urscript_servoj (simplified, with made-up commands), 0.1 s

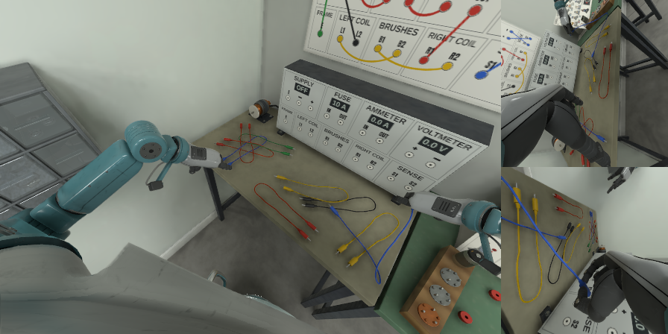R joints 15 34 -2 102 62 -66 -83, 517 -304 140, 60 -13 -79, 21 98 0, 1, tips 17 35 106, 20 58 109, 6 45 63. L joints 3 47 -4 129 53 -70 -36, 407 272 163, 34 19 -92, -48 88 0, 71, tips 15 12 123, 15 -104 124, 6 -44 74. Torso joints 406. Base. Head 21 51. Camera 110 28 618, 59 23 -77, 36 -93 0
right: servoj([0.2689, 0.5988, -0.0384, 1.7796, 1.0756, -1.1448, -1.4421])
right: rq_move(253)
right: set_thumb([0.017, 0.035, 0.106])
right: set_index([0.020, 0.058, 0.109])
right: set_middle([0.006, 0.045, 0.063])
left: servoj([0.0518, 0.8221, -0.0779, 2.2592, 0.9190, -1.2173, -0.6264])
left: rq_move(67)
left: set_thumb([0.015, 0.012, 0.123])
left: set_index([0.015, -0.104, 0.124])
left: set_middle([0.006, -0.044, 0.074])
set_torso([0.406])
set_base([0.000, 0.000, 0.0000])
set_head([0.3697, 0.8817])

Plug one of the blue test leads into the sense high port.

right: servoj([0.3877, 0.5091, -0.1044, 1.5335, 0.9661, -1.0962, -1.3870])
right: rq_move(255)
right: set_thumb([0.019, 0.046, 0.101])
right: set_index([0.021, 0.047, 0.102])
left: servoj([0.0528, 0.8231, -0.0761, 2.2612, 0.9216, -1.2191, -0.6251])
left: rq_move(66)
left: set_index([0.015, -0.106, 0.124])
set_torso([0.405])
set_base([0.000, 0.000, -0.0002])
